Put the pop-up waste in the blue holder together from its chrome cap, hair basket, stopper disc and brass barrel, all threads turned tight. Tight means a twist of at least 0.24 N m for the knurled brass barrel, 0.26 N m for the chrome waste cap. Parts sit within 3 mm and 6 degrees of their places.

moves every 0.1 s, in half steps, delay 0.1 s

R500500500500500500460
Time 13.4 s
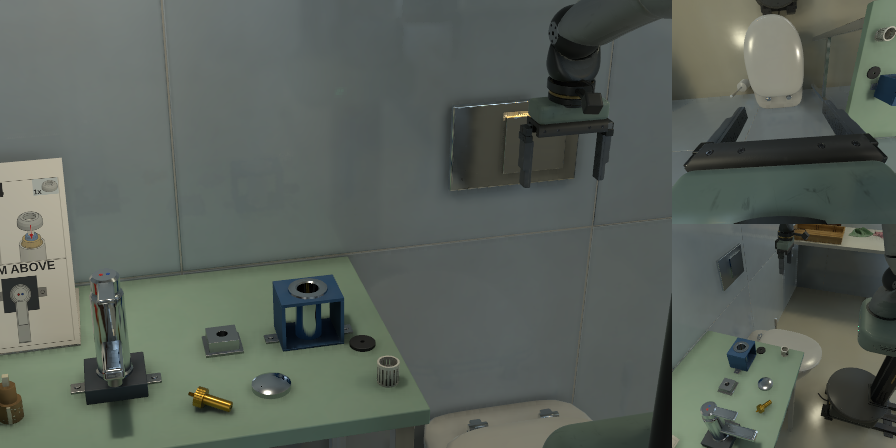C525 R584660625500600500403500477110e605567543

R490508494500498500460
R472520484500496500462
R450532471500492500500
R432544462500488500500
R421552456500486500500
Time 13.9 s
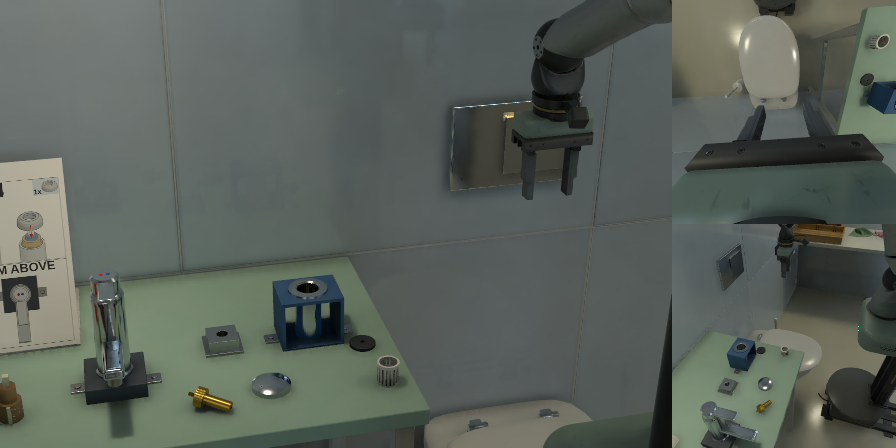C525 R577665620500600500404500472054e603567543

R420554455500486500500
R421552453500486500500
R421552453500486500500
R419554452500486500500
R418554454500486500500
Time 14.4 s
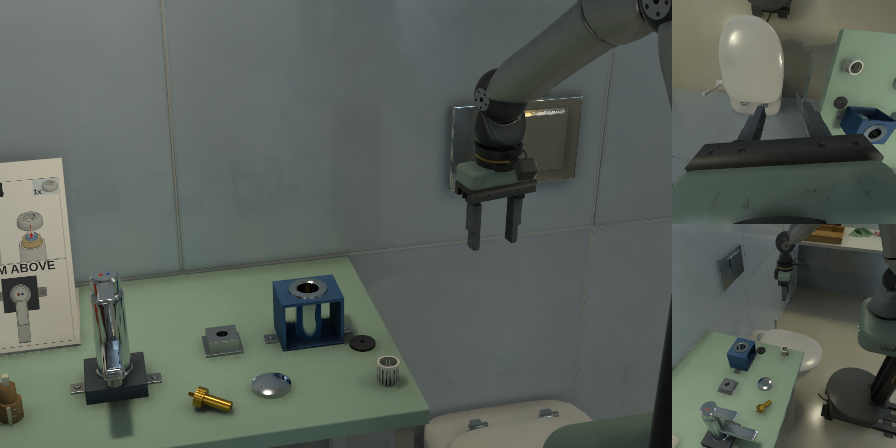C525 R555680607500600500409500460054e595569544

R420554455499486502500
R420552455499486502500
R421552453502486501500
R421554453502486501500
R426552456500486500500
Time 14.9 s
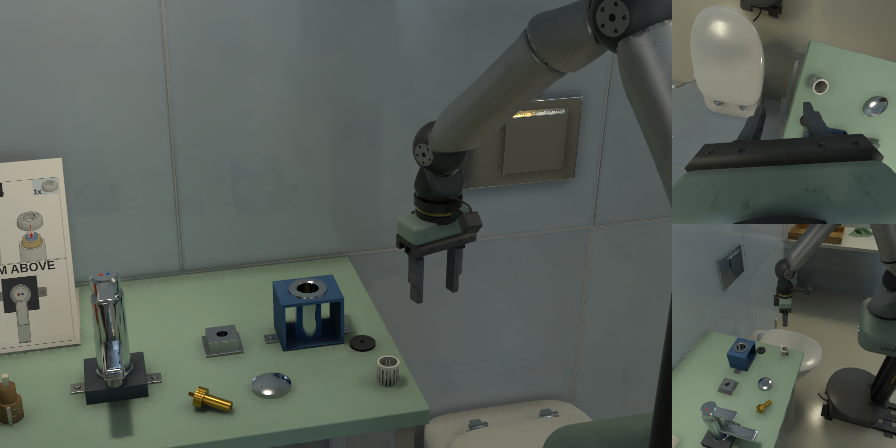C525 R532695595500600500415500448054e583575548

R430550461500486500500
R444546469500490500500
R466538480499492502500
R483524490
R495510497
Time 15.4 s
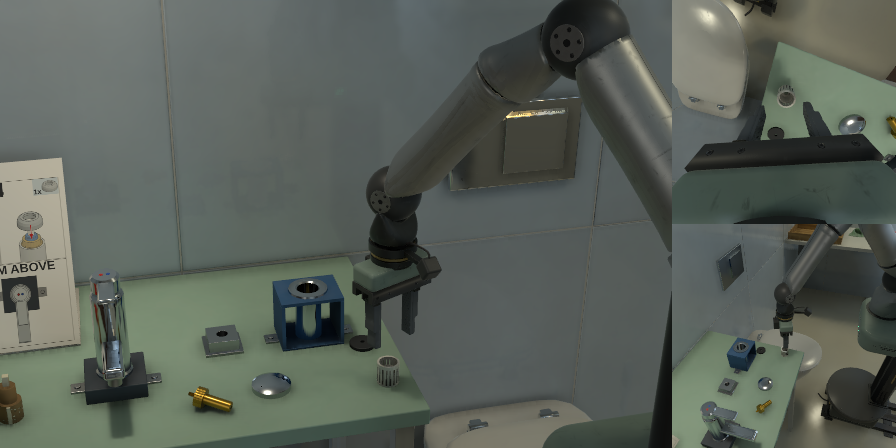C525 R518707586500600500421500439054e570583551

hold
hold
hold
R500502500
R500514500
R500528500
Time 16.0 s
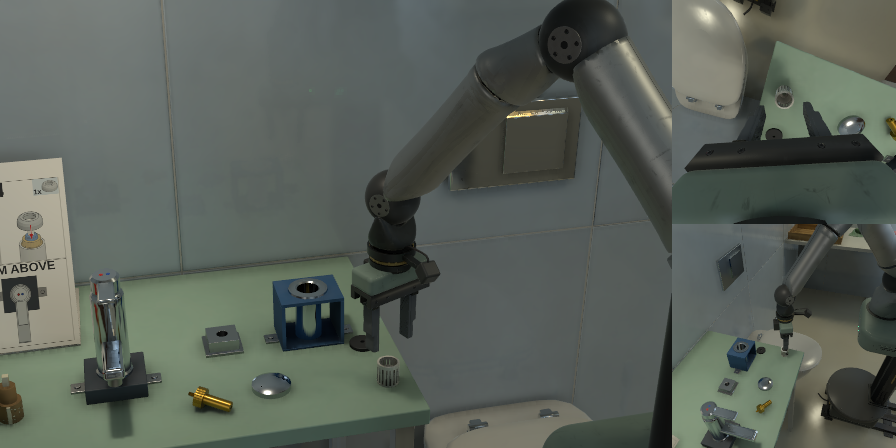C525 R518708586500600500421500439054e570584551

R500538500
R499540502503500499500
R499532502
R500520500
R500510500
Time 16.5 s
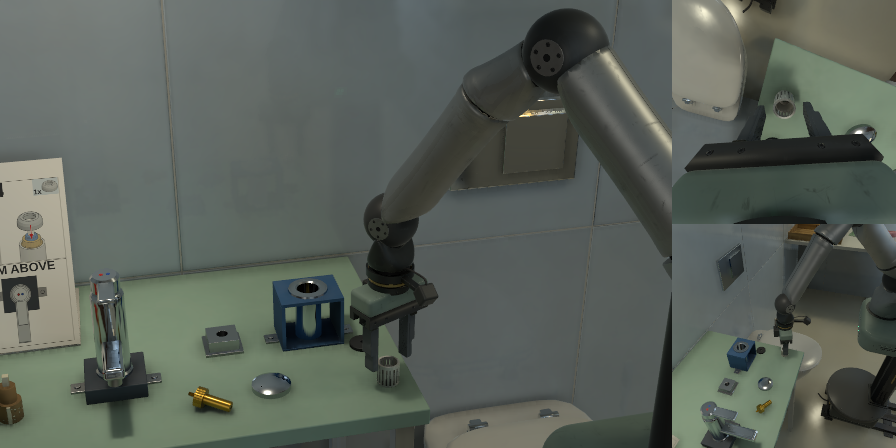C525 R517717586500600501421501439054e565588554

hold
R500500500
hold
hold
hold
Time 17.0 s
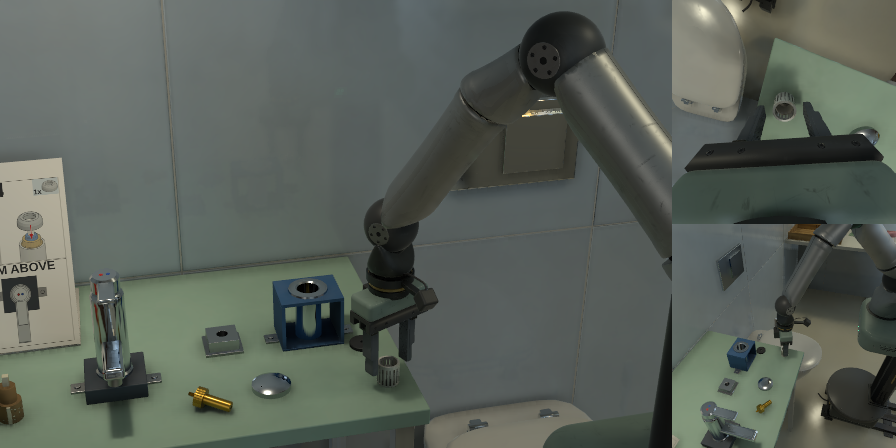C525 R517718586500600501420501439054e565589554

R500500500500500500460
R500500500500500500460
R500500500500500500460
R500502500500500500490
R500500500500500500490
R500500500500500500490
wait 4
R499482502500496500500
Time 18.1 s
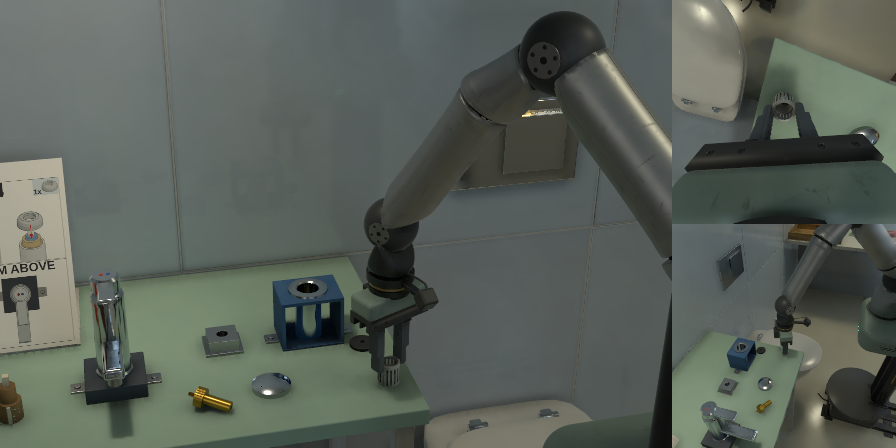C525 R518718586500600501420501439032e565589554

R494460506500492500500
R481444521500488500500
R463438539498484499500
R451440552498482499500
R447448559500482500500
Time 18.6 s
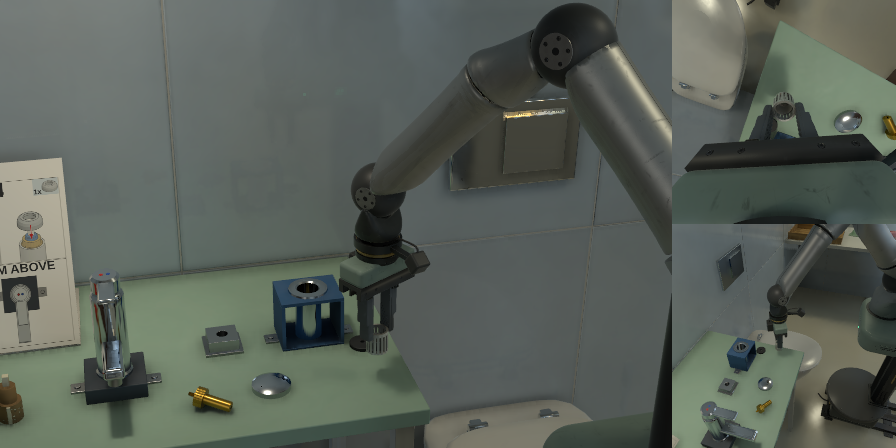C525 R512705593500600500427501431032e568586554

R443456562499480502500
R442460563499480502500
R441462565500482500500
R439464564502482501500
R444474560502480501500
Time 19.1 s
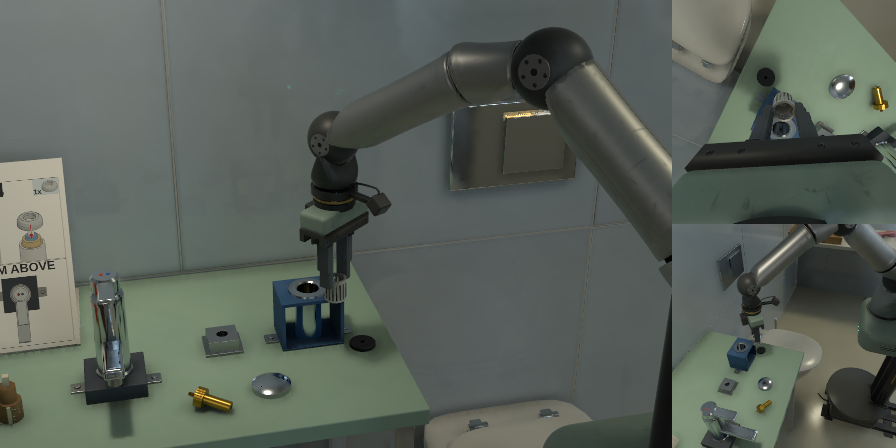C525 R496693610500600499441500419032e564596561

R451486552500482500500
R465506535500486500500
R483520518502490501500
R494516506
hold
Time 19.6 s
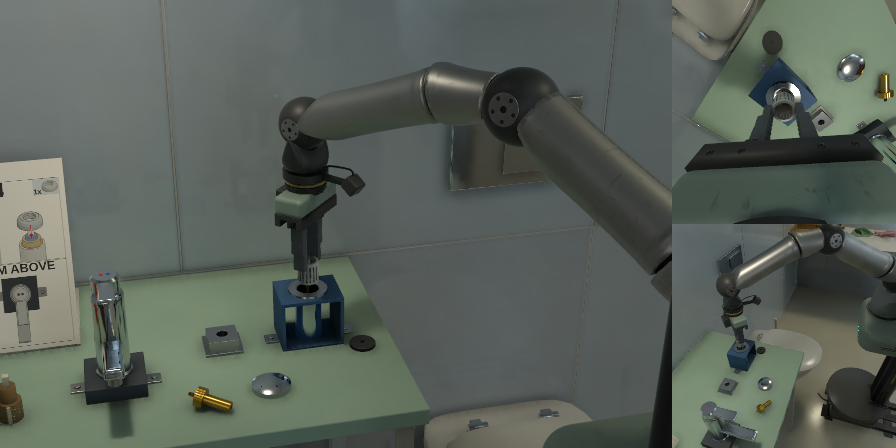C525 R487693620500600500452500412032e557610568

hold
R502500501
hold
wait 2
R500512500
R500522500
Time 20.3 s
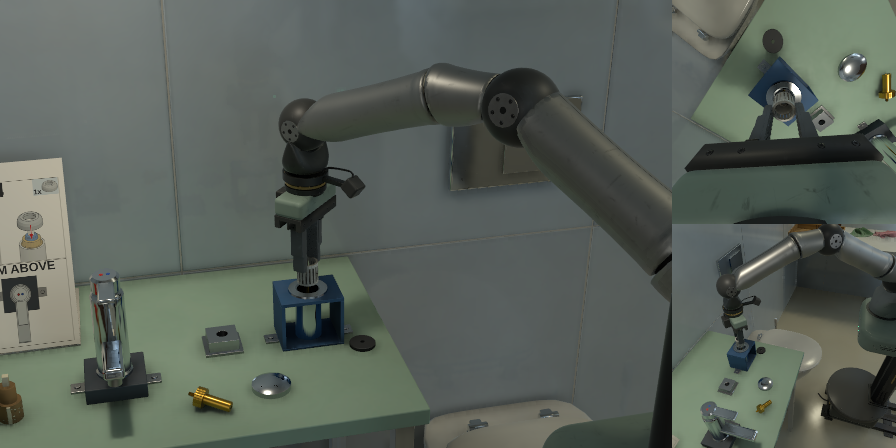C525 R486693620500600500452500412032e556610568

R500528500
R500526500
R499524502
R500520500
R500516500
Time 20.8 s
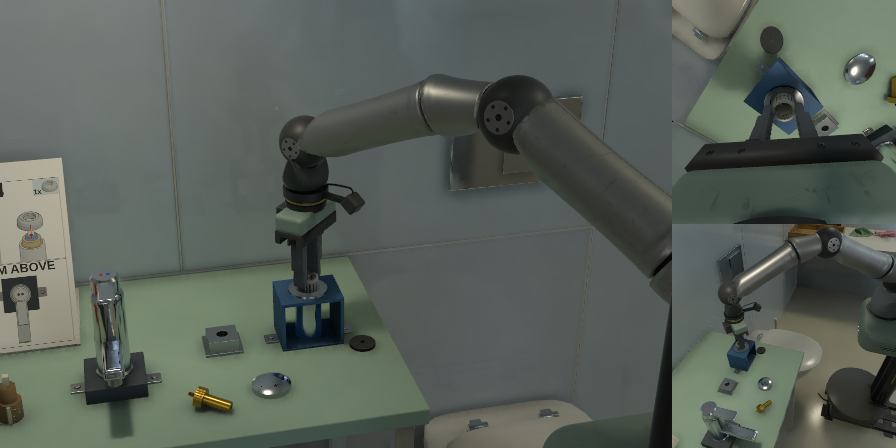C525 R487701620500600500452500412032e556613569

R500512500
R500508500
hold
hold
R500500500500500500515
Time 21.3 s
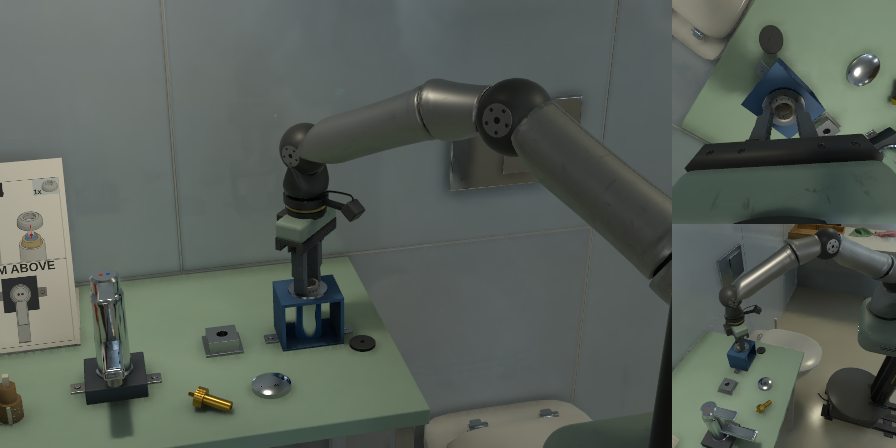C525 R487703620500600500452500412032e555614569

hold
hold
hold
hold
hold
R496476495500498500500
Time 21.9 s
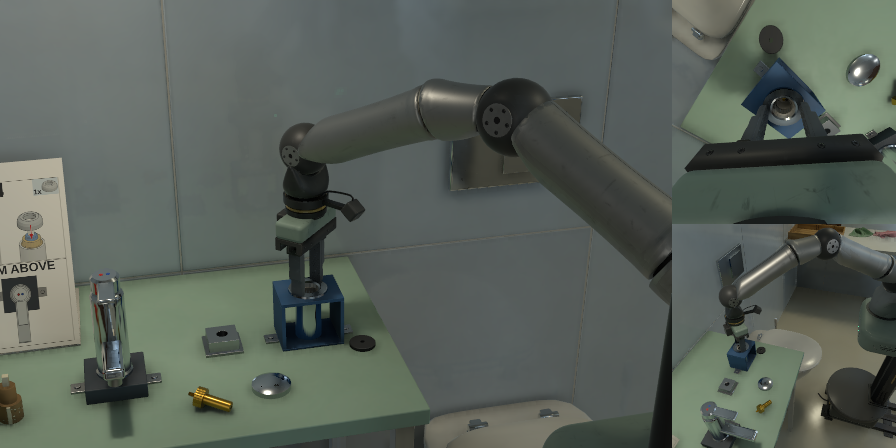C525 R487703620500600500452500412047e555614569

R489458484500494500500
R465466456500492500500
R444490430498490499500
R434510415500490500500
R437522414500490500500
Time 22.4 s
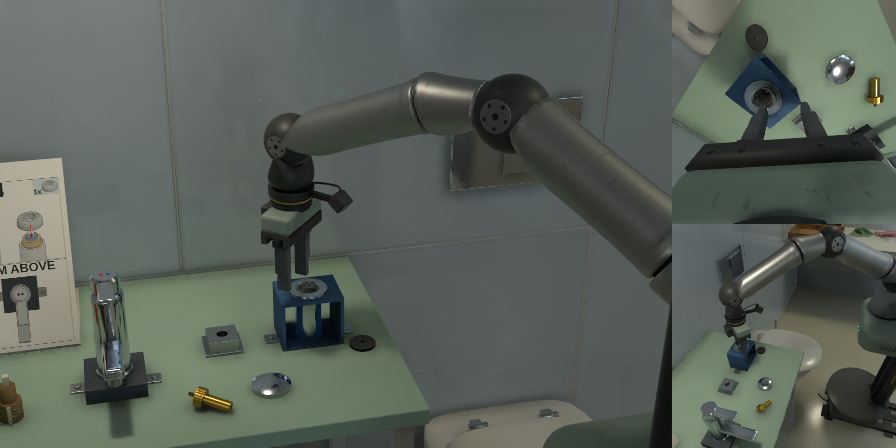C525 R479697611500600499458500409047e552612564

R436526416500490500500
R434528415500490500500
R436528416500490500500
R436528416500492500500
R440530421500492500500
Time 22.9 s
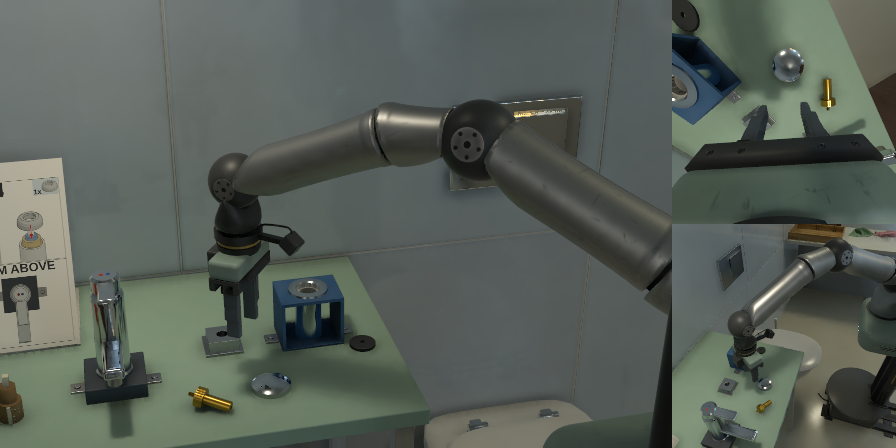C525 R462703587500600500466500406047e541617554

R445530428499492502500
R459530451499492502500
R475528471
R489516487500498500500
hold
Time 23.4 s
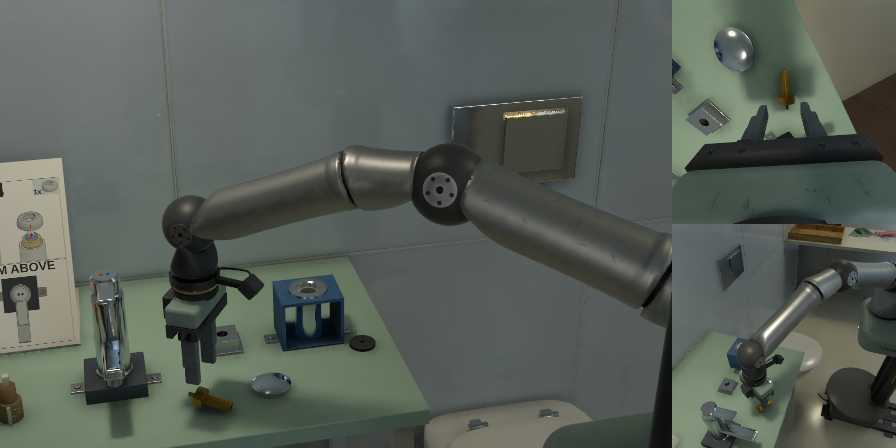C525 R449712571500600499472500404047e532628546

hold
hold
hold
R497516501
R495532501
R495542501
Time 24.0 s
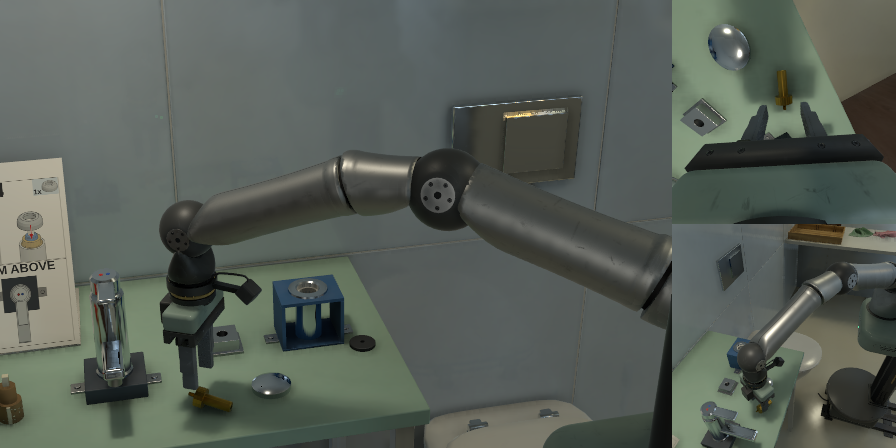C525 R449713571500600500473500404047e532629546

R497540501
R497532501
R497522501
R499512502
R500504500500502500500
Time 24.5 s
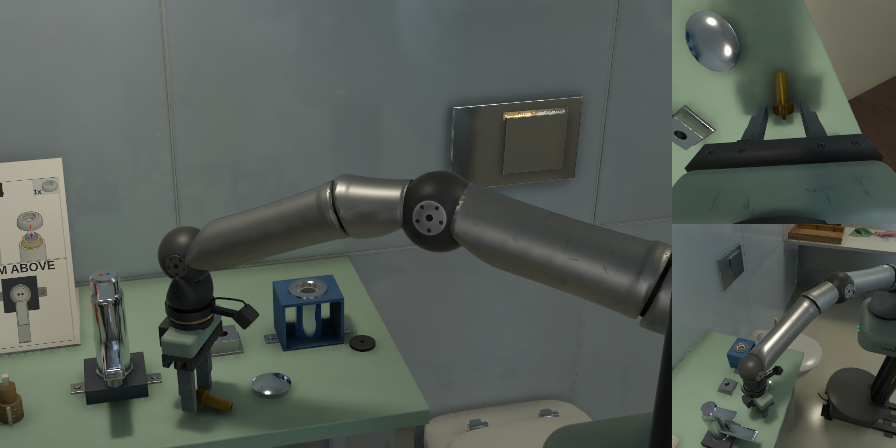C525 R448723571500600499473500404047e530636546

R500500500
hold
R500500500500500500460
R500500500500500500460
R500500500500500500460
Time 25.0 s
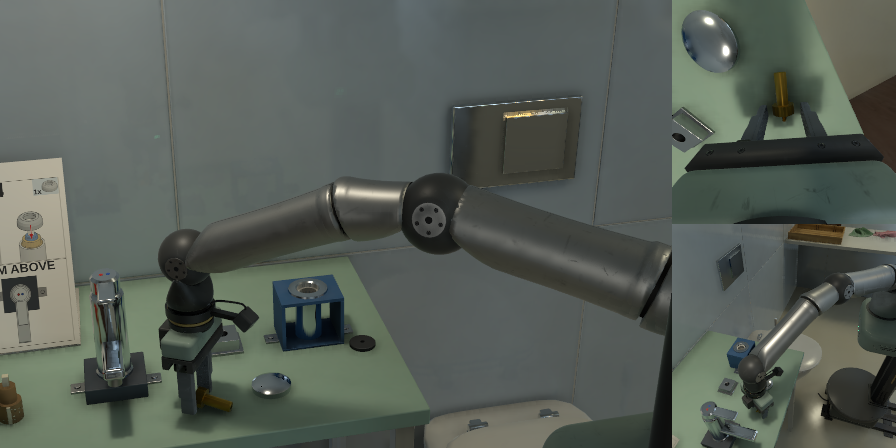C525 R447723571500600499472500404041e530637546

hold
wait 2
R502478501498496503500
R506454501493490508500
R516430512484482516500
R527420525477474524500
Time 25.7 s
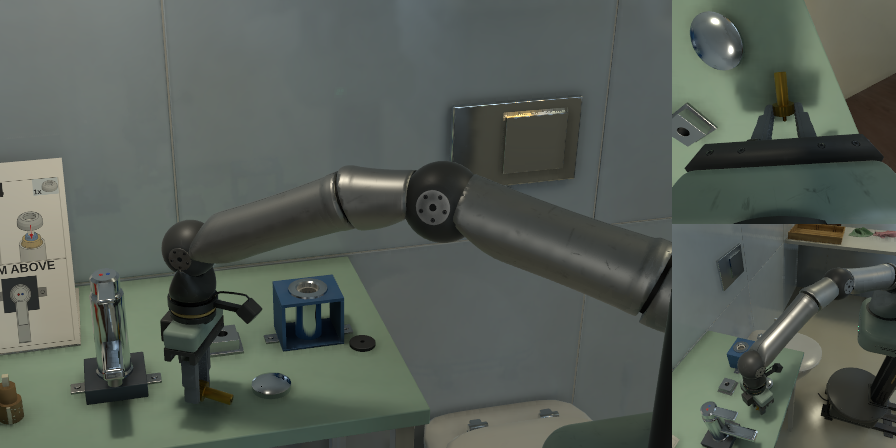C525 R448718571497600497476497403029e532631547

R537422543473468530500
R544434551472464537500
R548448561471462541500
R551454567473462547500
R552460570475464550500
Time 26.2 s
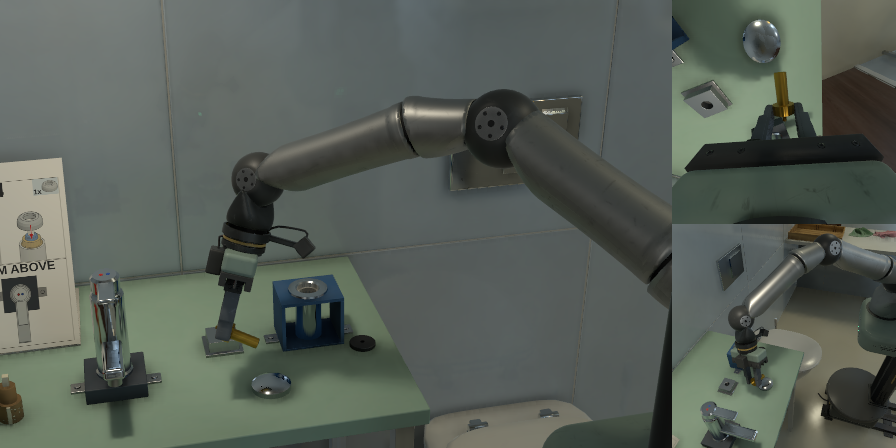C525 R458700582474592470510472405029e553617569

R555462572476466553500
R555462572478468557500
R554462574482470559500
R552464573483474560500
R552470570484478563500
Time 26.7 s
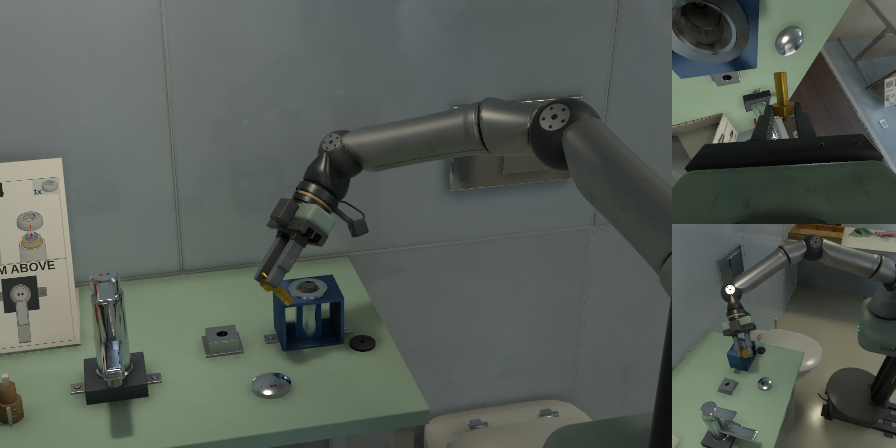C525 R473689602448562441555471421029e578630591

R550480564485482561500
R545492557488486556500
R529512538492492542500
R513524517495496525500
R502518504497498512500
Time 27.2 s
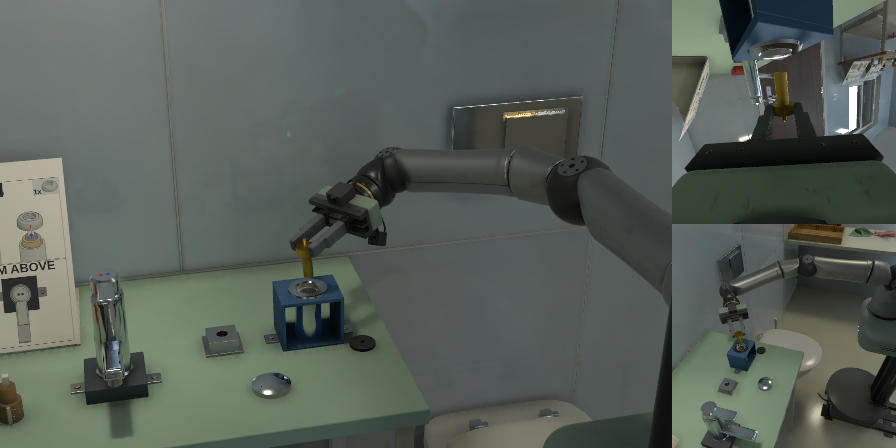C525 R485686618436524427574497433029e585654598

hold
hold
hold
hold
R500512500498498499500
R501526498496498500500
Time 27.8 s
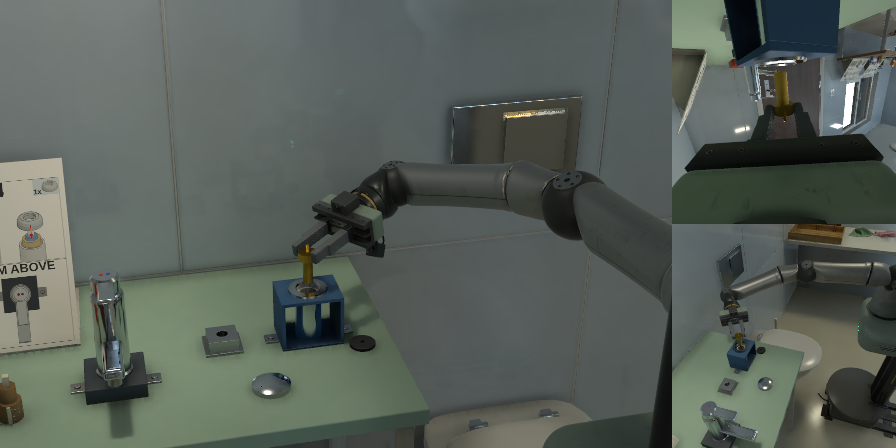C525 R485688618435519426575500434029e584658597

R501534498
R502534501
R500534500
R498530499
R502520501
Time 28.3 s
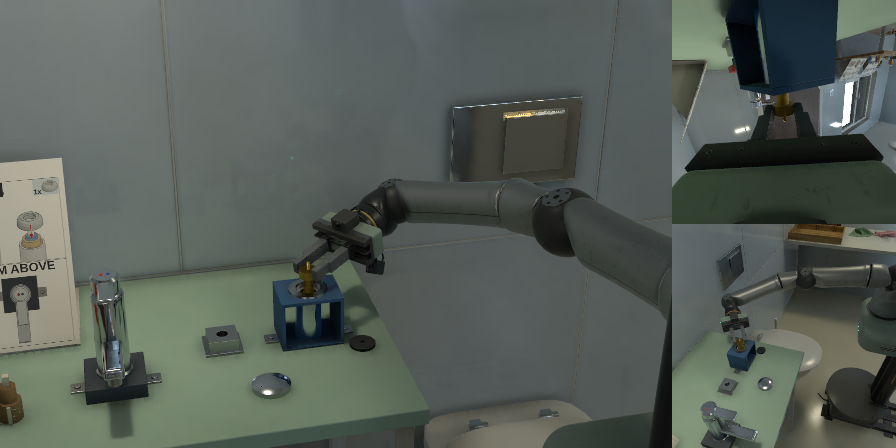C525 R485696618436518425576499435029e581664596

R500514500
hold
hold
hold
R502502501501500498516
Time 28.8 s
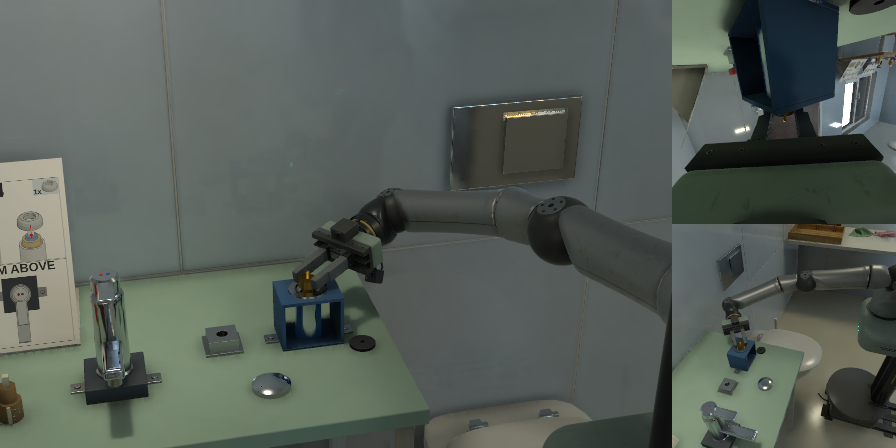C525 R485699618436518425576499435029e580666595

hold
hold
hold
hold
hold
R500498500511500490500
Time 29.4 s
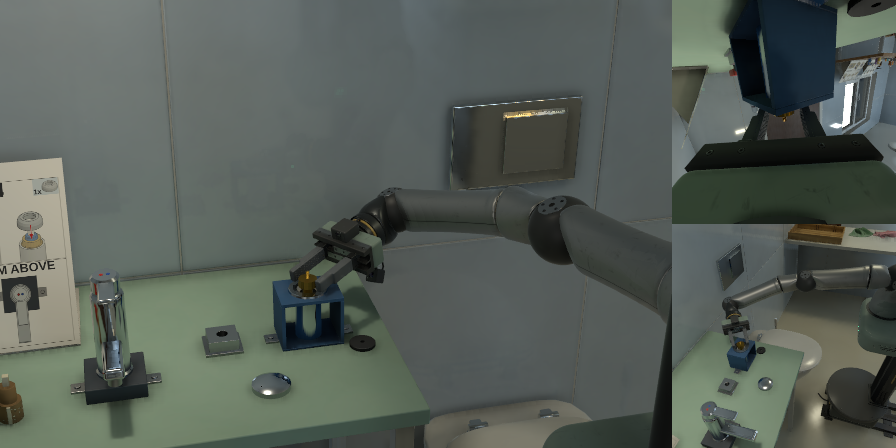C525 R486700618436518425576499435045e580666595

R502496501525498477500
R503494502541498466500
R501500503550500458500
R502500504555500454500
R502504504555498454500e480396474
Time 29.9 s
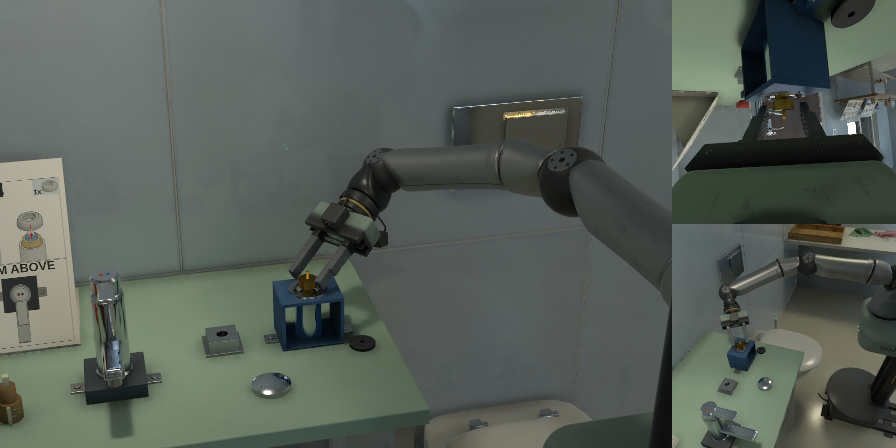C525 R486699619447558438576499435045e582648597

R503504502555490458500
R503504502555478462500
R501502503546458474500
R501502503534442485500
R502506501527434490500
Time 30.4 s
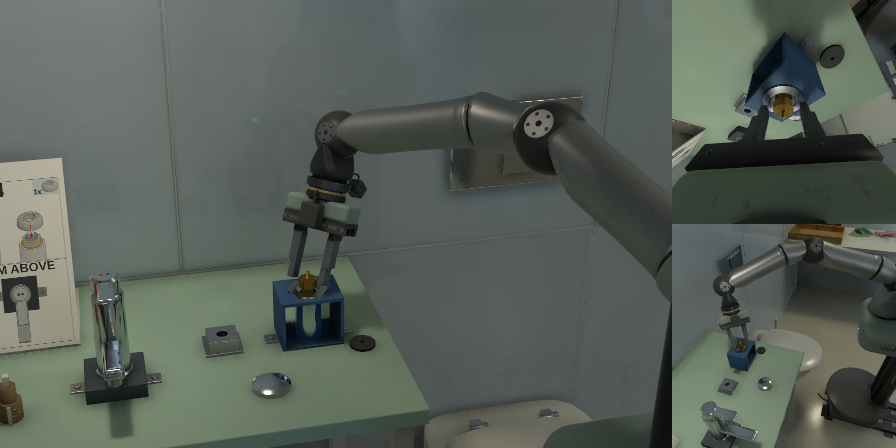C525 R487700619481593468589502455045e571628588

R501504498524432491500
R500504500525434496500
R500504500527434502500
R502504501527436505500
R500506500525438505500
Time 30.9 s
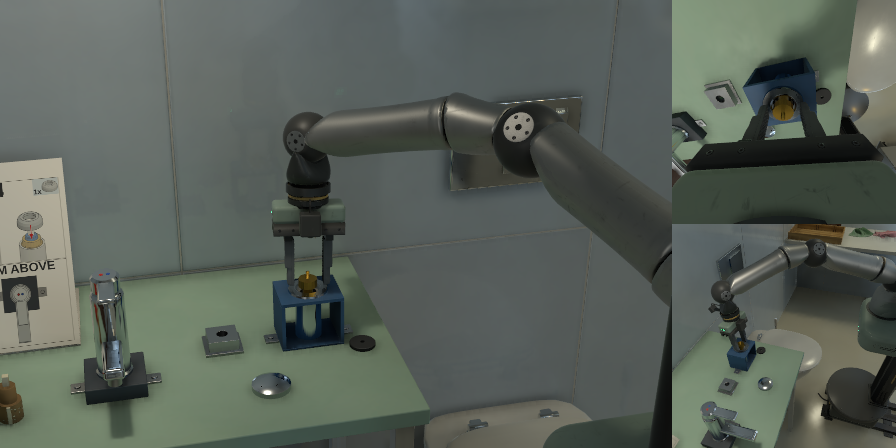C525 R487701620500599487598503517045e563627582

R501504503520452502500
R501502503513468501500
R498502499507484500500
R500498500502496501471
R500500500500500500500
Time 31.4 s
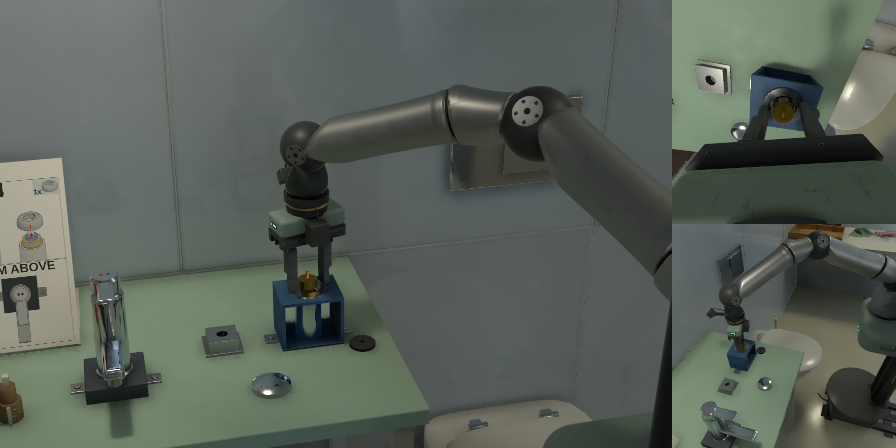C525 R487702620500600500587500549045e565620581

hold
hold
hold
hold
hold
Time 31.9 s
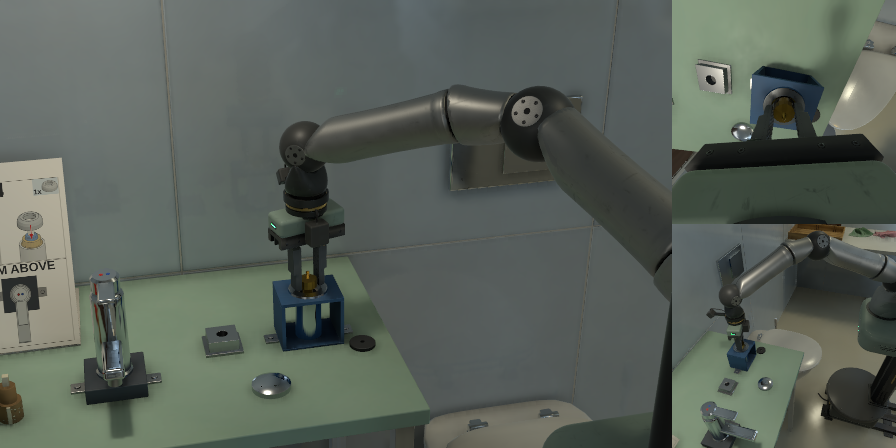C525 R487702620500600500587500548029e565620581

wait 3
R502500501500544500500
R502500501500588500500
R502500501500604500500
R502500501500606500500e492492490
R502500501500606500500
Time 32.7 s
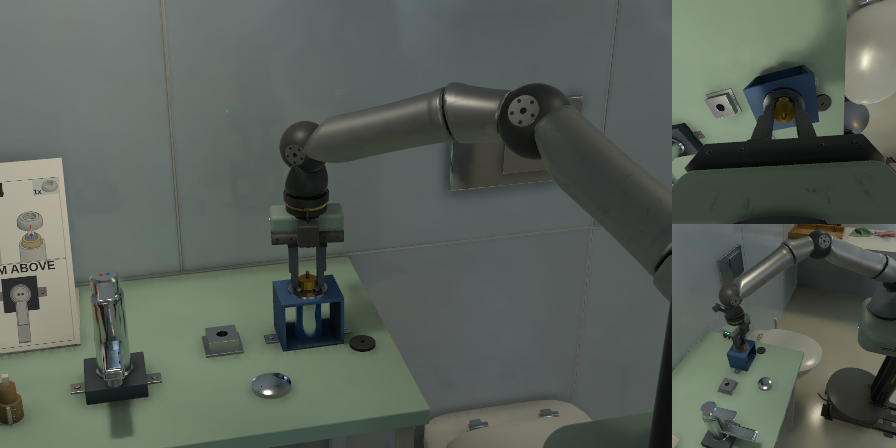C525 R487702620500600500600500499029e564619579

R502500501500606500500
R502500501500606500500
R502500501501606498500
R502500501501606498500
R502500501500606500500
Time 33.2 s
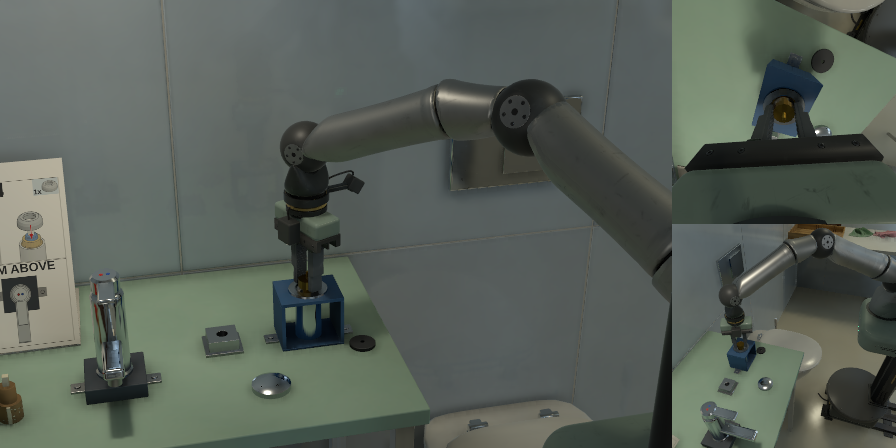C525 R487702620500600500553500415029e561616575

R502500501501604498500
R502500501501604498500
R502500501501606498500
R502500501500606500500
R502500501500606500500
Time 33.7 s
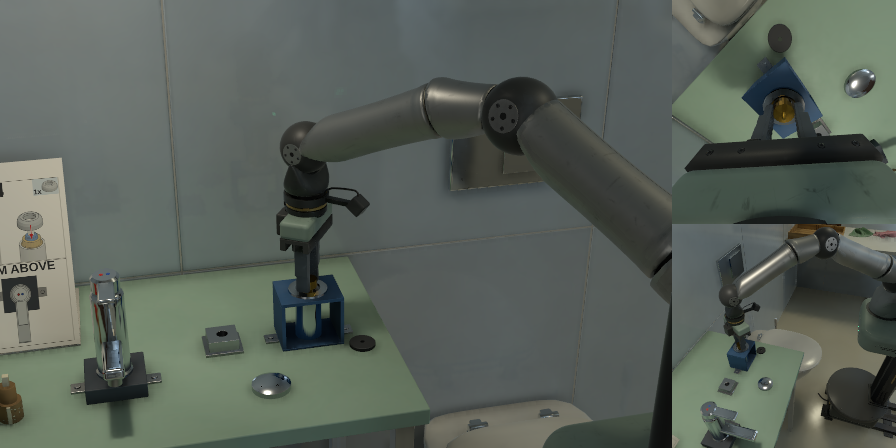C525 R487702620500600500458500409029e557614571

R502500501498604499500
R502498501498604499500
R502498501501604498500
R502498501501606498500
R502498501501606498500
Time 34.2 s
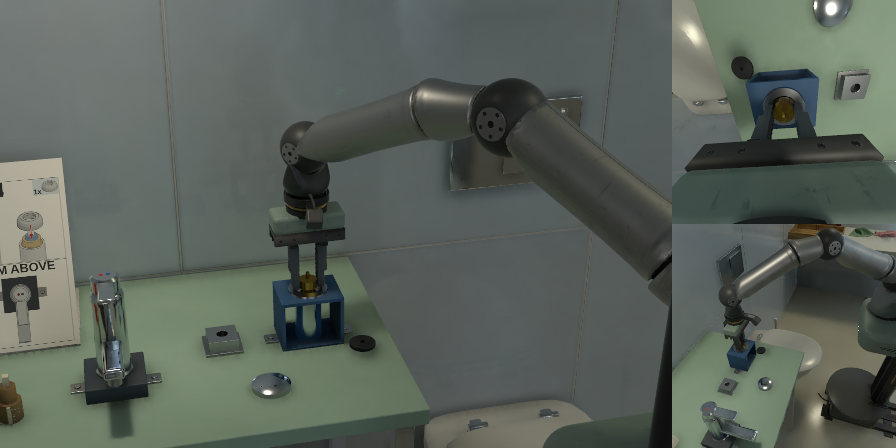C525 R487702620500600500401500485029e553613566

R502498501501604498500e489498487
R502498501501604498500
R502498501501604498500
R502498501501604498500
R502498501501604498500
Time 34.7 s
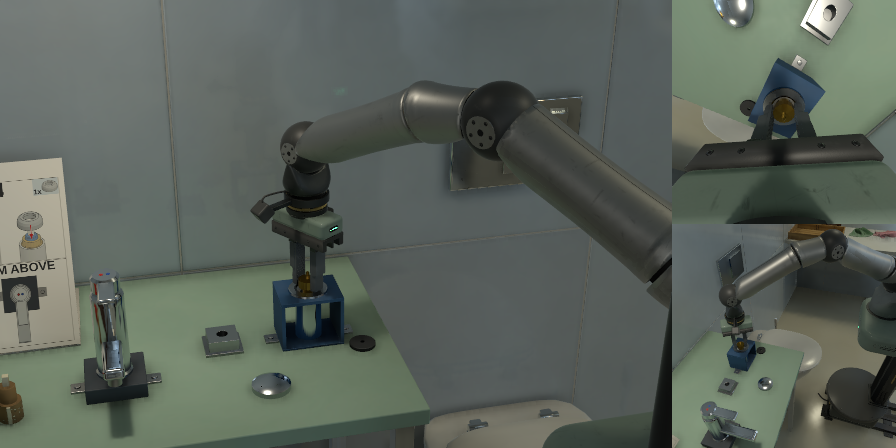C525 R487702620500600500434500575029e549613562

R502498501501604498500
R502498501500604500500
R502498501498606499500
R502498501499604497500
R502498501501596498500
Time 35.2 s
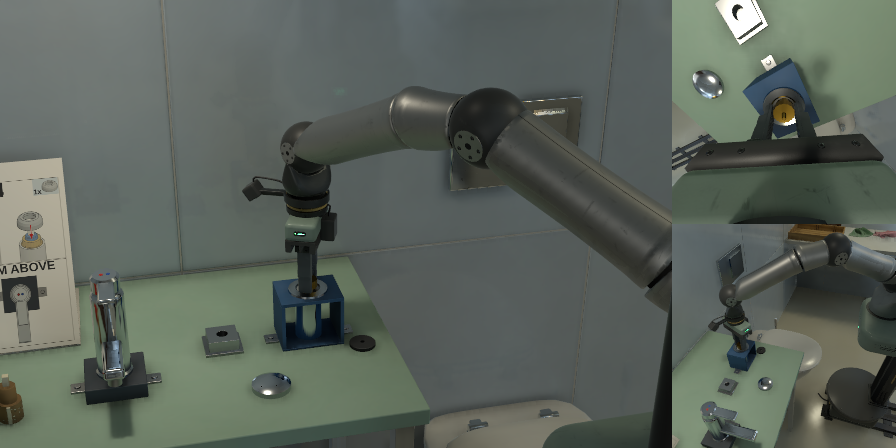C525 R487702620500600500527500596029e545614557

R502498501500560500500
R502498501500522500500
hold
hold
R502498501500498500511
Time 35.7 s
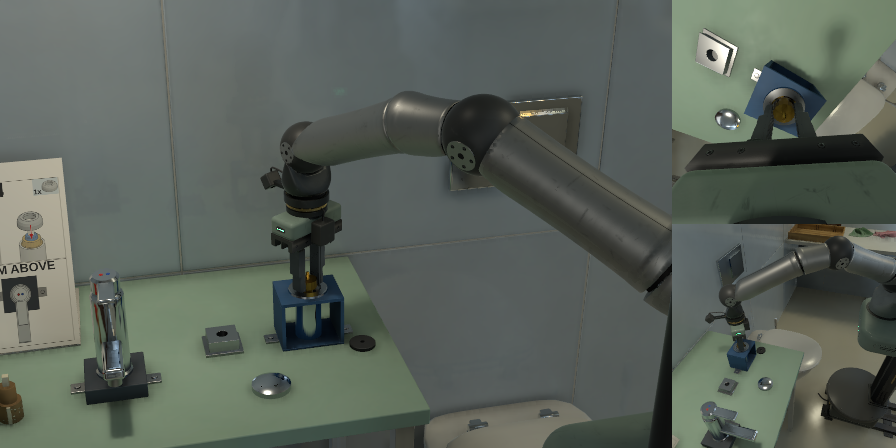C525 R487702620500600500568500573029e543614555

hold
hold
hold
R498500499500492500500
R498500499500454500500
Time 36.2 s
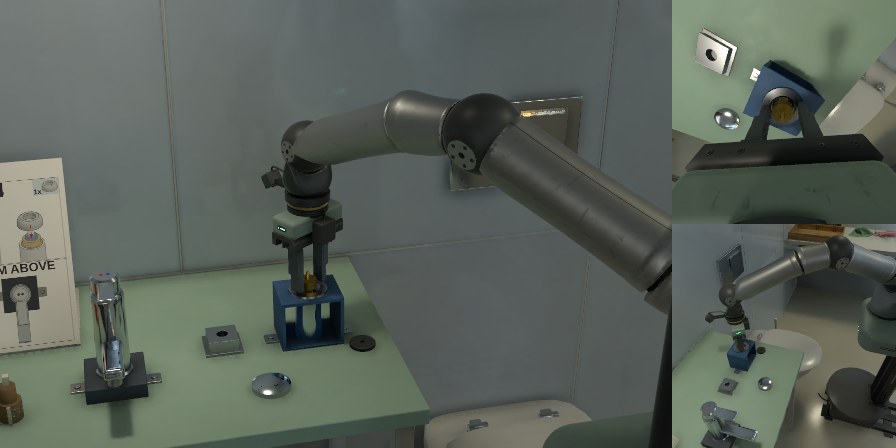C525 R487702620500600500568500574040e543614555

R498500499500414500500
R500500500500398500500
R502500501500394500500
R500500500500392500500
R500500500500394500500
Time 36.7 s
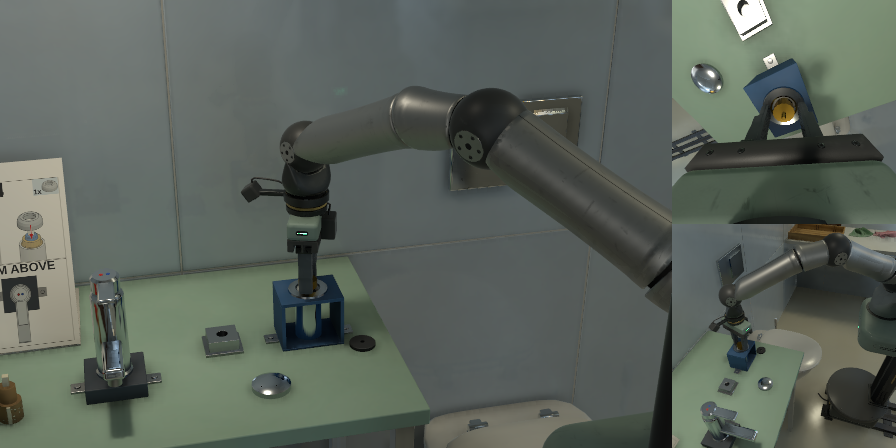C525 R487702620500600500500500600040e546613558

R500500500500394500500
R500500500500394500500
R500500500498394499500
R500500500498394499500
R502500501500394500500
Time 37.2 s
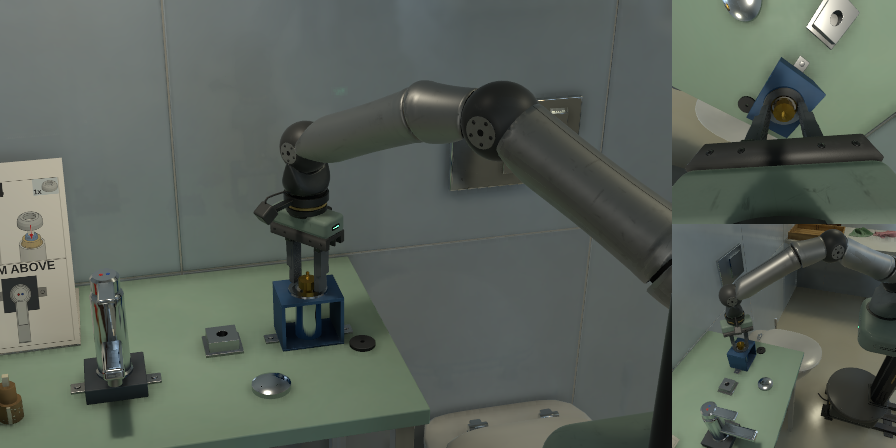C525 R487702620500600500415500553040e550613563

R501500498499394502500
R500500500500394500500
R500502500500394500500
R500500500500394500500
R502500501500392500500
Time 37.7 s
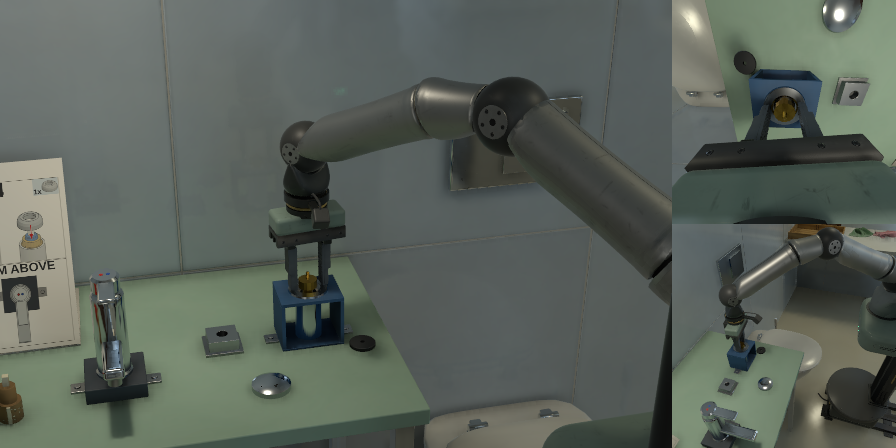C525 R487702620500600500410500456040e554613567

R500500500498392499500
R498500499498394499500
R500500500500394500500
R500500500500394500500
R500500500500394500500e518510520
